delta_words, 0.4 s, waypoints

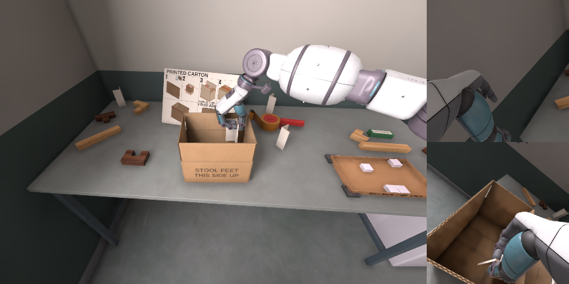R 75 428 547, 20 98 2, -98 21 -2, 0, tips 22 28 155, 29 47 136, 7 49 134. L -663 317 373, -17 97 15, 84 22 -49, 46, tips 21 -13 153, 21 -103 155, 8 -54 92. Base. Head -7 43. Camera 1416, 0 68 73, 100 0 0

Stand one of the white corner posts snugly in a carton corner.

R right 8 down 73 away 7 tipaway 0t500506500i500497498m500498499 L right 0 open 1t500500500i500500500m500500500 B500500500
